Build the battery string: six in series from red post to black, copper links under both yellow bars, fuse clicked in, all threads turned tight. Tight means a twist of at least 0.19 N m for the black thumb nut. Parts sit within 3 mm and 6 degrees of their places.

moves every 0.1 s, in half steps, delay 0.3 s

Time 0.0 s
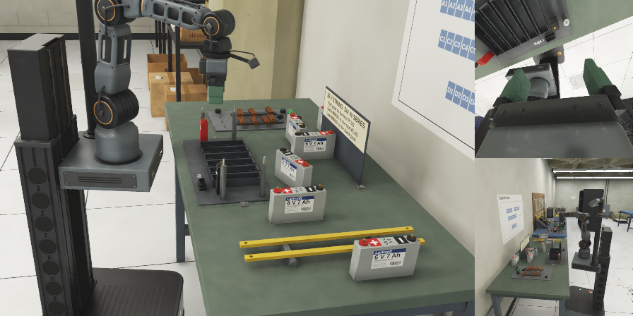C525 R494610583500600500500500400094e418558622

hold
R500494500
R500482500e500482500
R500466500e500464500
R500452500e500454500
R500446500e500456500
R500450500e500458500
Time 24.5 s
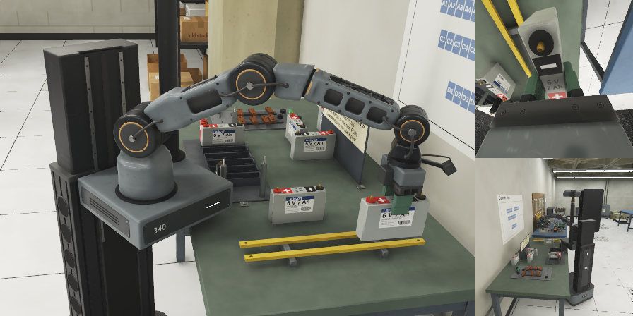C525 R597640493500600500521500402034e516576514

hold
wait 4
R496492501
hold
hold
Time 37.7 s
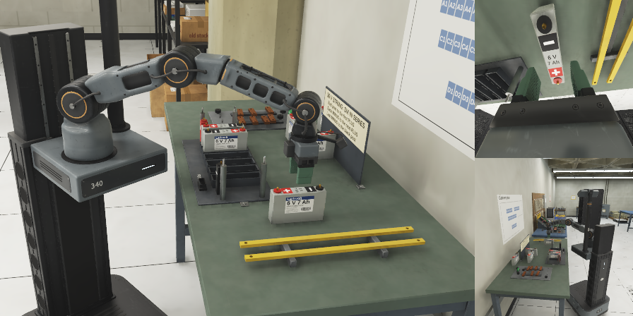C525 R552654551500600499520499402054e471585568

R499504502
R499510502
R499526502
R500542500
R500550500
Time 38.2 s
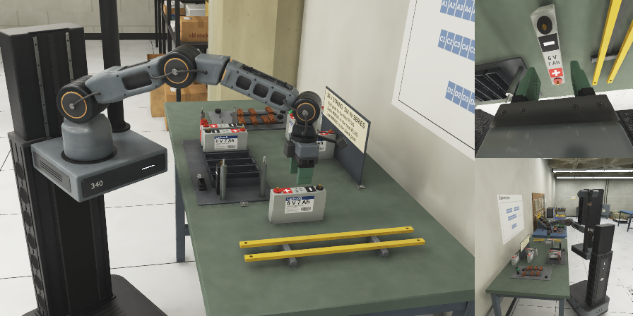C525 R552655551500600499520499402054e471586568

R500550500
R498542499
R500534500500498500490
R500520500
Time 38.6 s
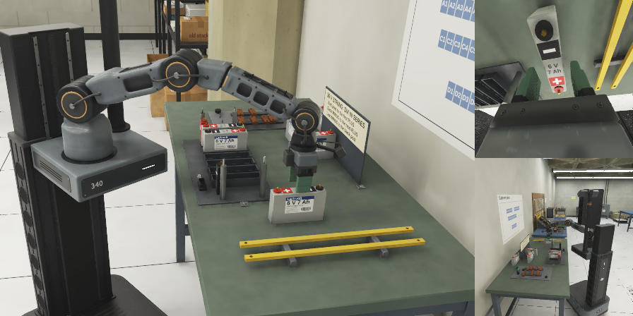C525 R552663551500600499520499402054e473590568

R500510500
hold
hold
R500500500500500500460
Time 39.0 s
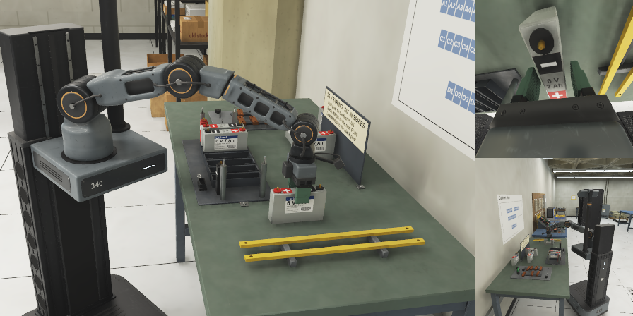C525 R552669551500600499521499402054e473592568

R500500500500500500460
R500500500500500500465
hold
hold
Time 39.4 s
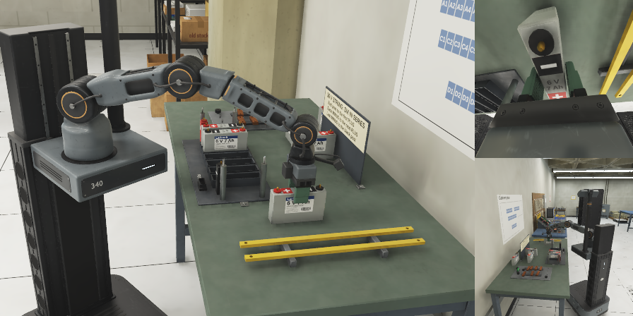C525 R552669551500600499521499402034e473592568

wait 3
R500496500
R500490500
R497472503
R496448507
R493422517
R484404527
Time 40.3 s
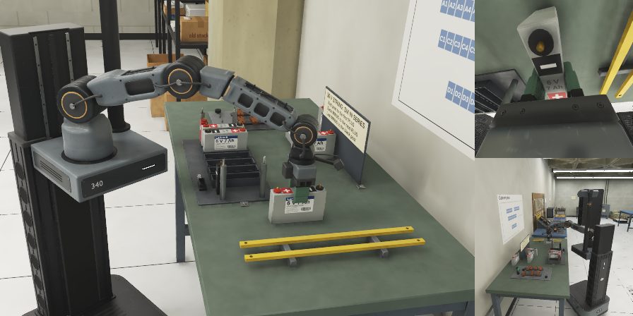C525 R552669551500600500521500402034e473591568

R477400537
R473400546
R470406554
R470410556
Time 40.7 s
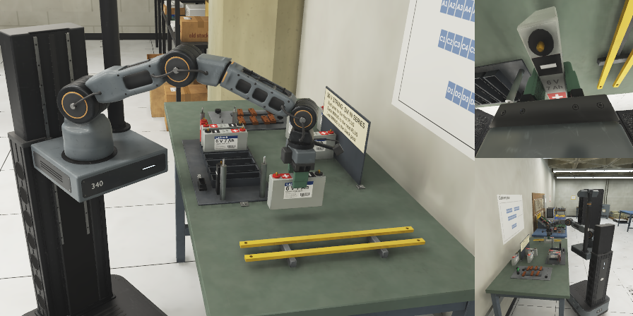C525 R550654555500600499521499402034e468579571

R467416557
R462426560
R460444570
R455464579502500501500
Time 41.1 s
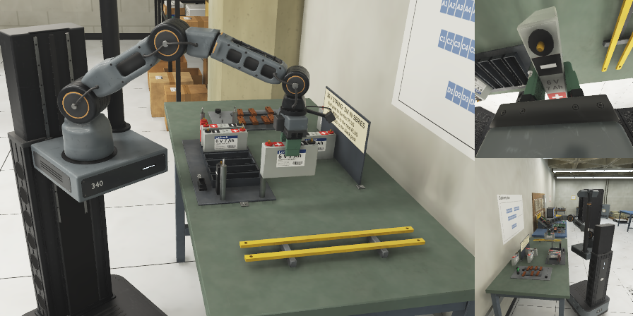C525 R543637566500600499521499402034e460565577

R452486582
R452502584
R451518586
R451526586
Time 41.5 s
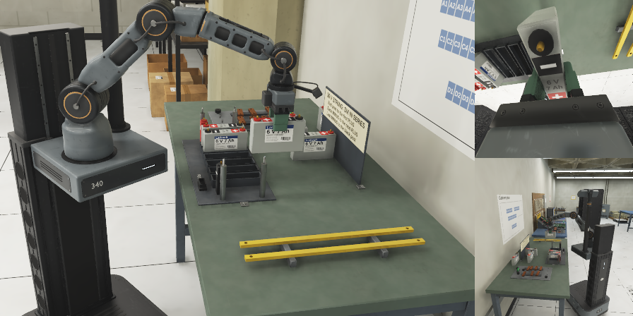C525 R534628581500600500521500402034e451556583

R450534582
R453536580
R452536582
R452536582
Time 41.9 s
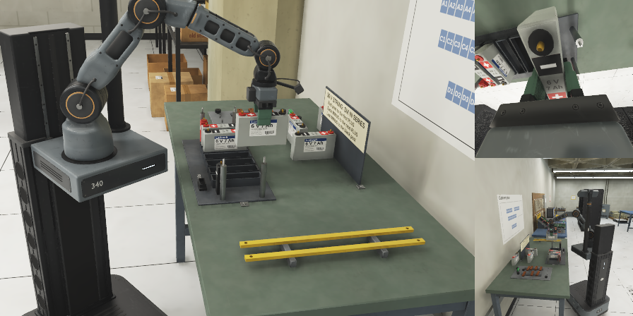C525 R524634599500600500521500402034e445551590

R452536582
R453536578
R454538574
R458536569
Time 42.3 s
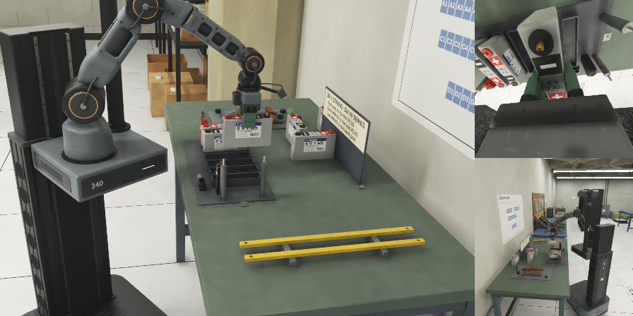C525 R513643616500600500521500402034e443551597

R468530555
R477522539
R488512521
R493502509
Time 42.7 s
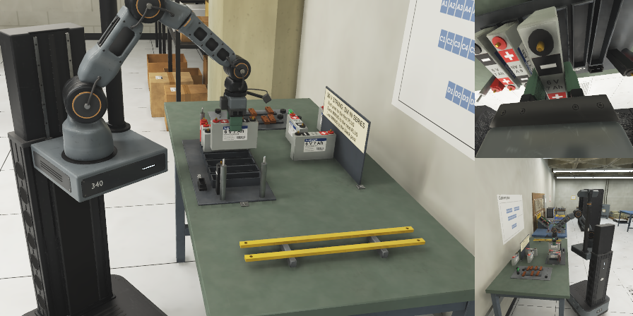C525 R504653632500600500521500402034e442552604

hold
R498492501
hold
hold
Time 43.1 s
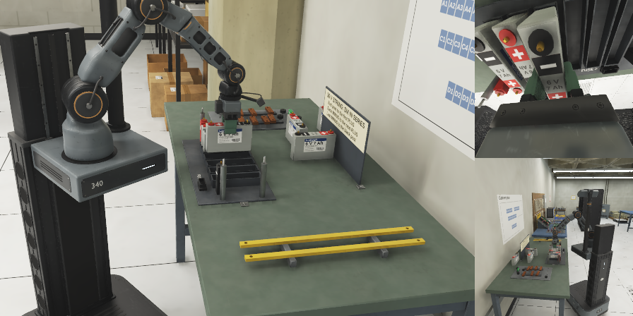C525 R502656636499600500521500402034e443553605

R501492498
hold
hold
hold
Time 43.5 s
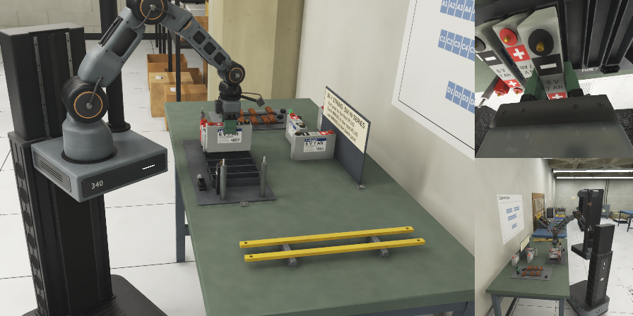C525 R502656636499600500521500402034e443553605

R498494499
R498498499
R496508499501500498500
R496518499
R496528499
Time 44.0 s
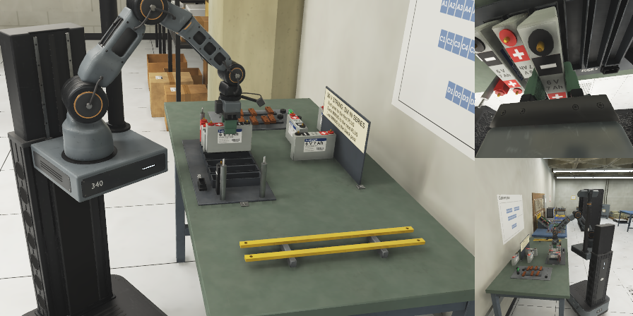C525 R502657636499600500521500402034e443553606

R500532500
R500530500
R498522499
R499510498
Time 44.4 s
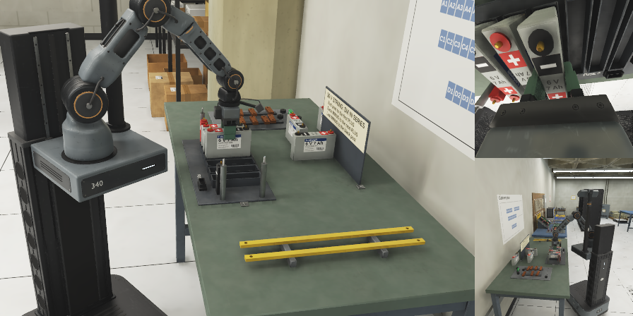C525 R501664636500600500521500402034e446556607

hold
R500494500
hold
hold
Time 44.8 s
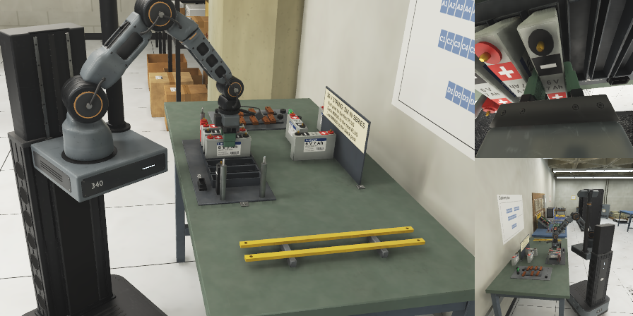C525 R501668636500600500521500402034e448558608

R500502500500500500510
R500502500500500500507
hold
hold
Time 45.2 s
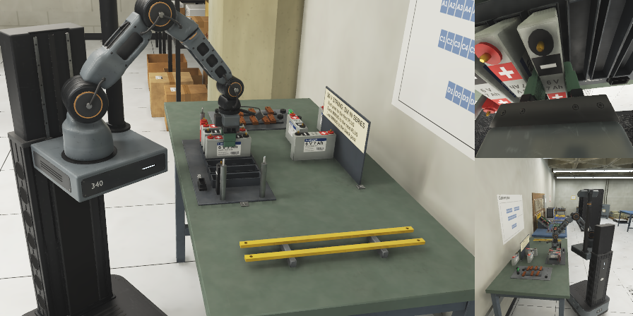C525 R501668636500600500521500402034e448558608

hold
hold
R498498499
R498494499
R498484499
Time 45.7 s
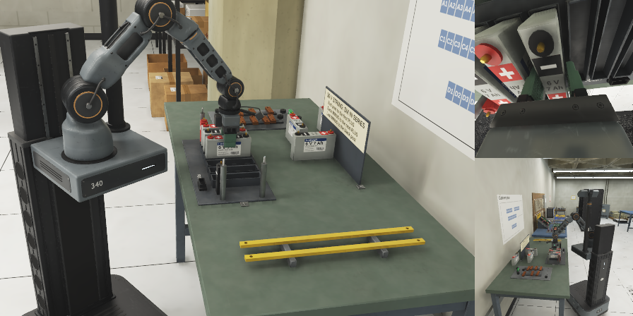C525 R501668636500600500521500402041e448558608

R501470498
R500452500
R500436500
R500434500
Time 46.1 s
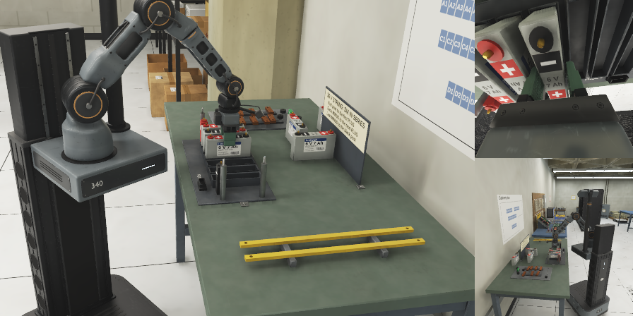C525 R501665636500600500521500402041e446557607

R500444500
R500460500
R500478500
R500492500
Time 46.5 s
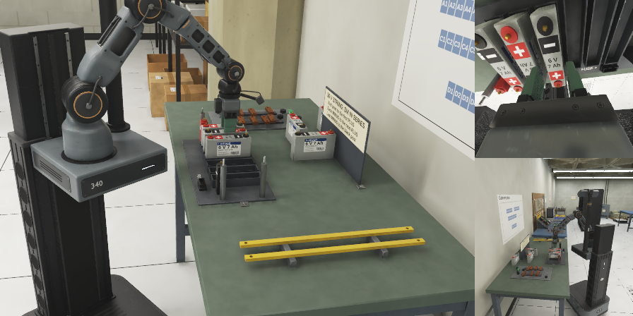C525 R501651636500600500521500402041e441551604

hold
hold
hold
B498500502
B492500508
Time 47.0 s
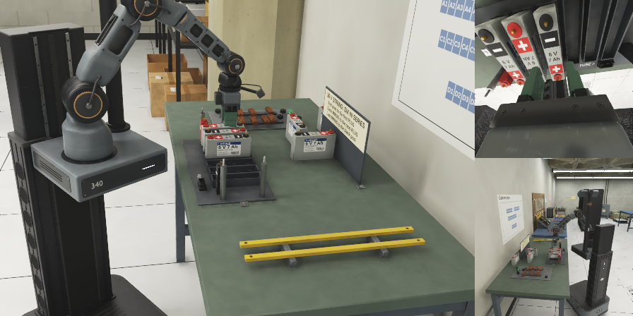C525 R501649636500600500521500402041e439551604

B484500517
R498498501 B475499527
R497498503 B467499536
B458498542
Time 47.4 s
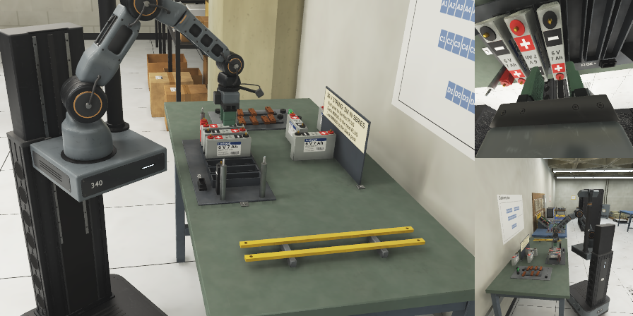C525 R498649640500600500523500403041e437551607

B452498548
B445497555
B440497561
B436496565
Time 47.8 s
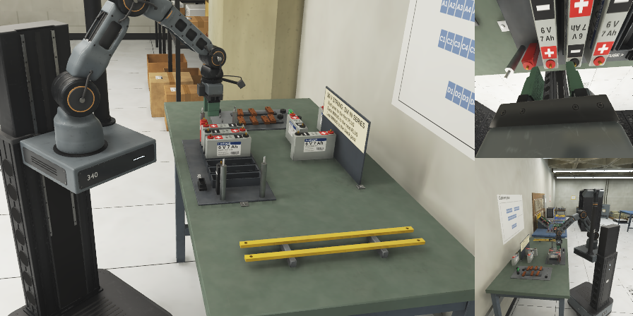C525 R480649665500600500535500406041e423551624

R500500500 B432496569
B429495571
B427495572
R498498499 B428495572
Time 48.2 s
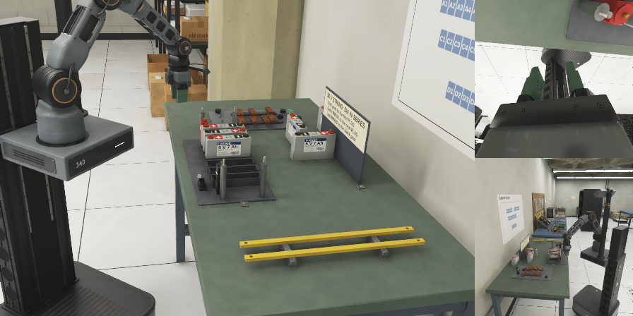C525 R444649698500600500552500415041e396551647

B429495570
B430495569
B434496566
B438496561
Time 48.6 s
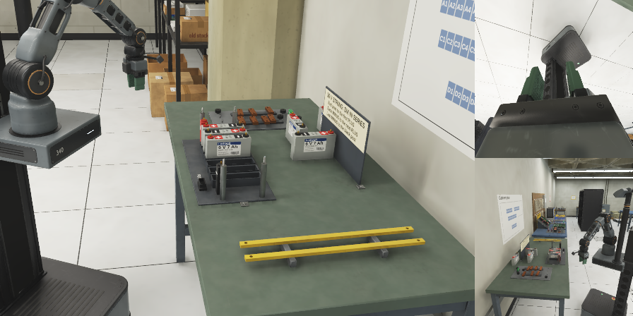C525 R390649730500600500571500430041e361551667

B442496557
B448497552
B455498544
R505500497 B463498536
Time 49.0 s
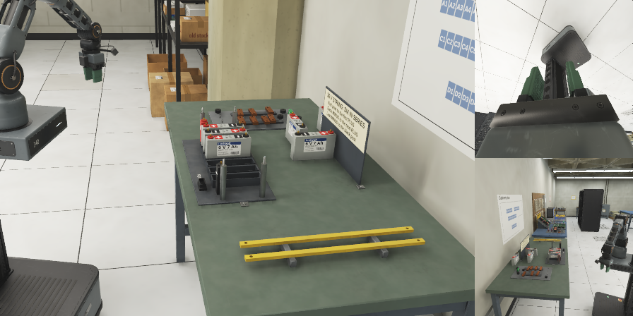C525 R346649744500600500583500444041e327551677

B471498529
B478499521
B487499511
R504500499 B496499505
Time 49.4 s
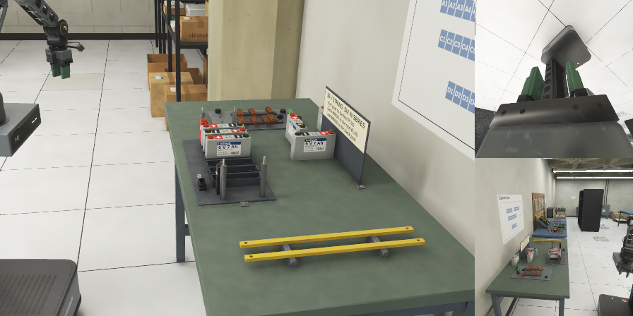C525 R321649749500600500588500452041e306551681

B505499506
B513499511
B521500520
R500500500 B528500529
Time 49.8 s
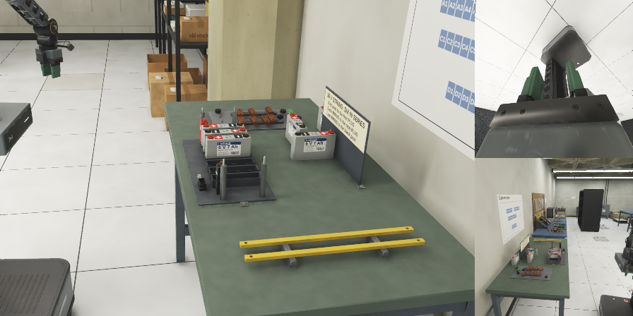C525 R317649749500600500589500454041e302551681

B535501535
B542501538
B549502543
B555502546
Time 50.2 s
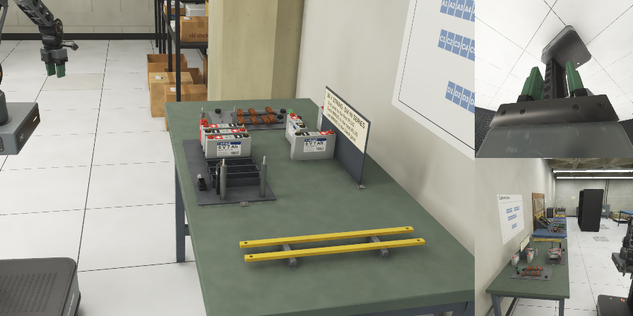C525 R322649752500600500591500459041e311551683

B560503551
B564504553
R500500500 B568504556
B570505556
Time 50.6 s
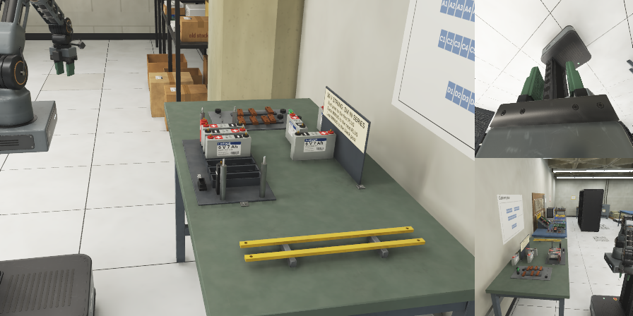C525 R331649761500600500596500472041e327551690

B572505556
B573505557
B575505555
B574505555
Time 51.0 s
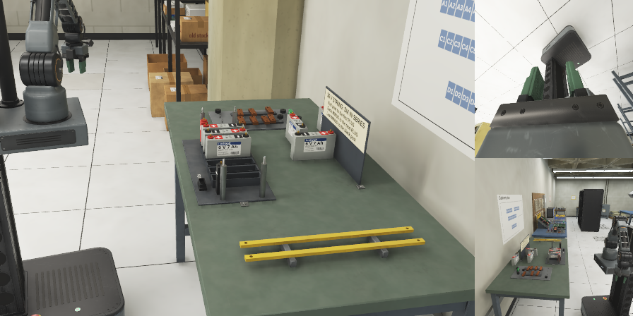C525 R339649772500600500599500488041e347550702

B572505552
B569504550
B566504547
B562504544
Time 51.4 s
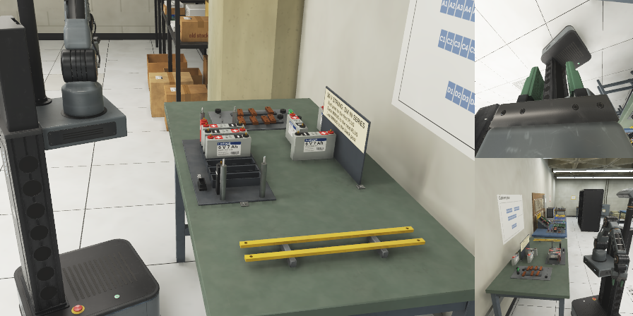C525 R346649784500600500600500502041e366550718

B557503541
R498500499 B553503536
B547502533
B539502528
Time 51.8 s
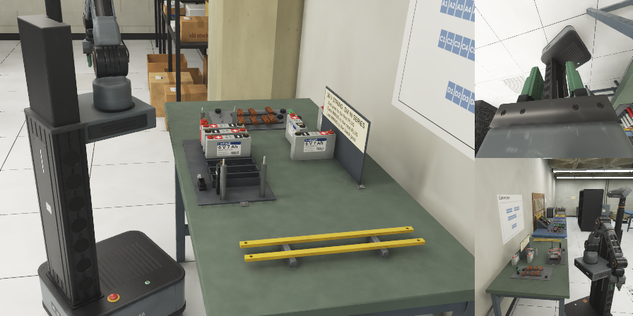C525 R351649797500600500599500516041e380550734

B532502523
B526502518
R502500501 B518501510
B510501503
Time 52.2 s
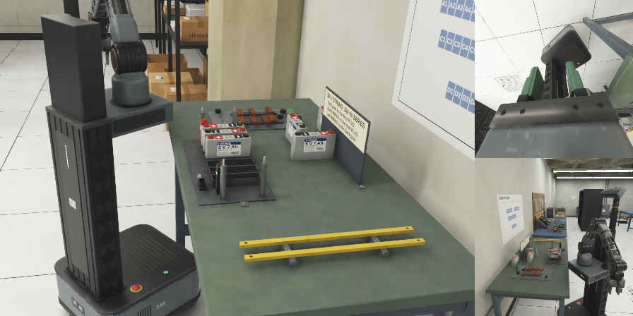C525 R353649805500600500597500526041e388551745

hold
hold
hold
hold
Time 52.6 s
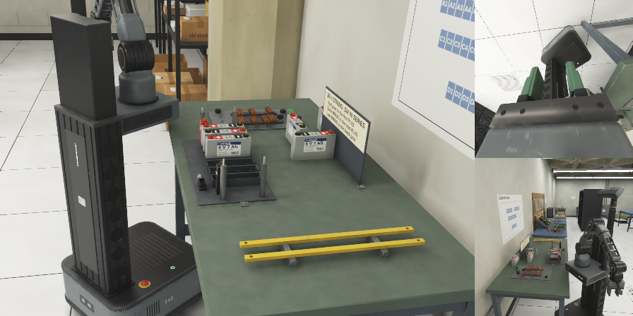C525 R355649809500600500596500527041e391551749

hold
R504500499500500500513 B500500500
R511500497
R529500494
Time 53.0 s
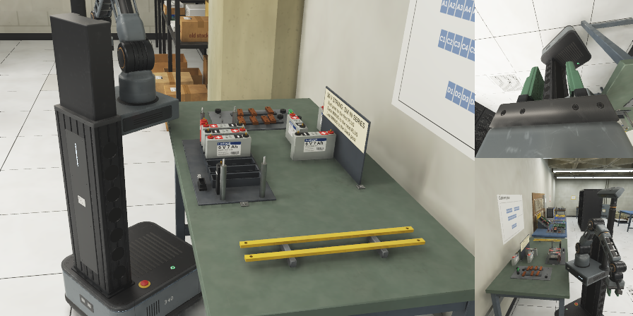C525 R354649808500600500596500527041e390551749

R549500489
R573500483
R591500480
R603502475500502500500
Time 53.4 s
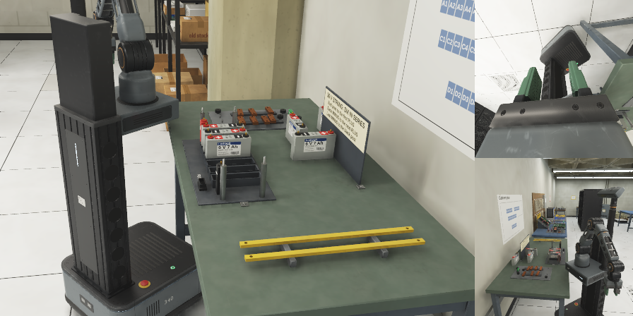C525 R360649807500600500596500527054e393549747

R606502471
R608502470
R609502468
R607502468
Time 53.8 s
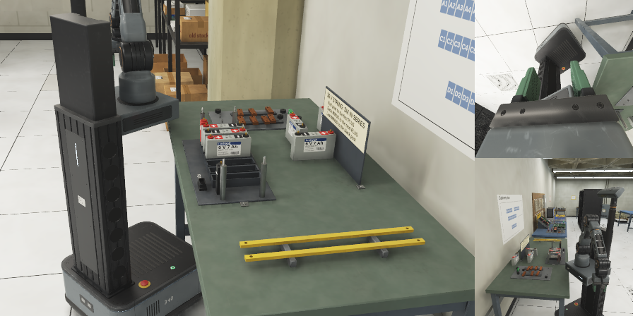C525 R381650803499600500596501526054e402544742

R605502465
R606500463499502498500
R606500461
R605502459
